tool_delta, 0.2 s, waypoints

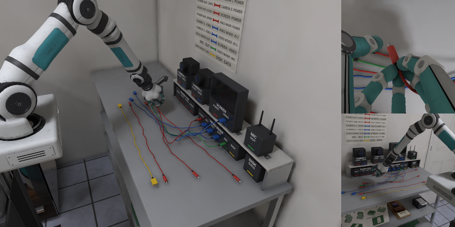R -63 666 1173, 34 84 43, -35 53 -77, 30, tips 0 -44 146, 9 -1 146, 6 11 149, -7 11 149, -8 -1 146. Base. Camera 755, 0 53 85, 100 0 0

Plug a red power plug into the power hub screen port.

R500497506504511513485t500499500i484504490m498496498r502496498l515506489 B500500500
